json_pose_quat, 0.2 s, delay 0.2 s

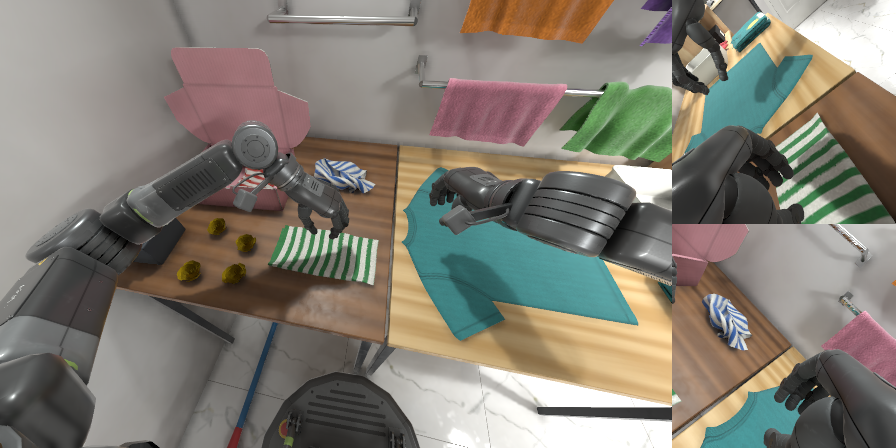R 489 -143 902, 25 8 -97, 93 27 26, 27, tips 15 25 124, 21 68 125, 4 68 125, -12 68 121, -27 70 109. L 456 91 839, 0 0 -100, 6 100 0, 26, tips 15 -26 124, 21 -67 125, 4 -67 125, -13 -69 121, -27 -70 110. Base. Head 8 42. Camera 160 11 1251, 61 10 -79, 14 -99 -2
{"right": {"position": [0.489, -0.143, 0.902], "rotation": [0.077, 0.594, 0.794, 0.106], "gripper": 0.027, "thumb": [0.015, 0.025, 0.124], "index": [0.021, 0.068, 0.125], "middle": [0.004, 0.068, 0.125], "ring": [-0.012, 0.068, 0.121], "little": [-0.027, 0.070, 0.109]}, "left": {"position": [0.456, 0.091, 0.839], "rotation": [0.000, 0.031, 1.000, 0.000], "gripper": 0.026, "thumb": [0.015, -0.026, 0.124], "index": [0.021, -0.067, 0.125], "middle": [0.004, -0.067, 0.125], "ring": [-0.013, -0.069, 0.121], "little": [-0.027, -0.070, 0.110]}, "base": [0.000, 0.000, 0.000], "head": [0.140, 0.735]}

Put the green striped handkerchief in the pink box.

{"right": {"position": [0.488, -0.142, 0.901], "thumb": [0.015, 0.026, 0.124], "little": [-0.028, 0.070, 0.109]}, "left": {"position": [0.455, 0.092, 0.839], "gripper": 0.030, "thumb": [0.014, -0.021, 0.126], "index": [0.020, -0.074, 0.127], "middle": [0.004, -0.064, 0.122], "ring": [-0.012, -0.066, 0.120], "little": [-0.028, -0.070, 0.110]}}
